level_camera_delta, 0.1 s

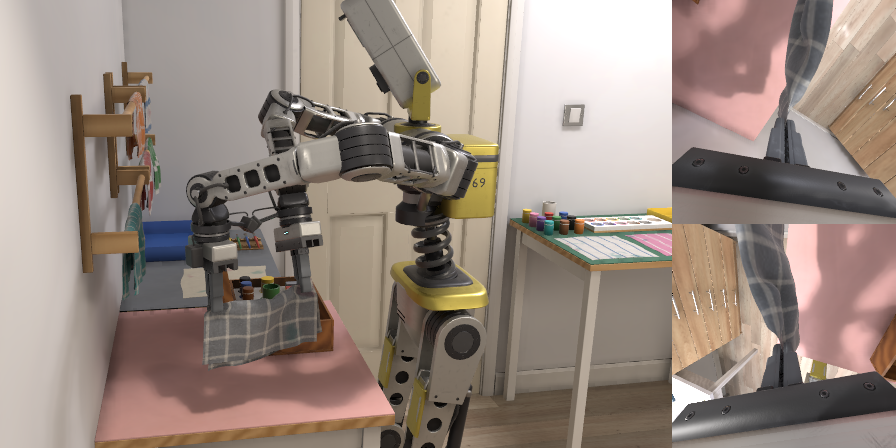R -53 479 1349, 15 94 -30, -51 33 79, 2. L -208 478 1243, 4 100 -4, 54 -5 -84, 2. Base. Camera 716, 0 25 97, 100 -2 0

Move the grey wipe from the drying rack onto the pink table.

R506517490497506498498 L501517498497506499498 B500500500
